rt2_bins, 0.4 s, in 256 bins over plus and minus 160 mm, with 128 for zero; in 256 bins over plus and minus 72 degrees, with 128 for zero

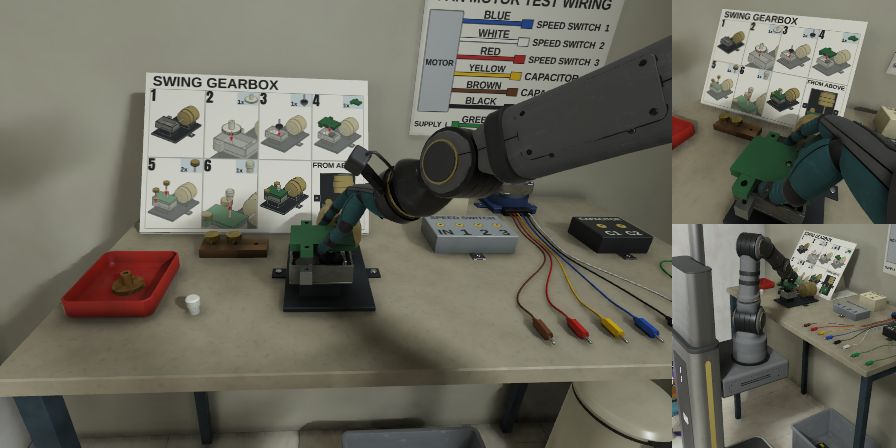R 425 295 946, 5 62 -78, 100 -4 3, 31, tips 13 14 104, 13 77 106, 5 38 53. Base. Camera -33 319 1179, 90 -8 -42, -7 -100 4

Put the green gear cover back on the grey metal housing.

0 128 128 121 128 133 128 206 128 128 128 128 128 128 128 128 128 128 128 128
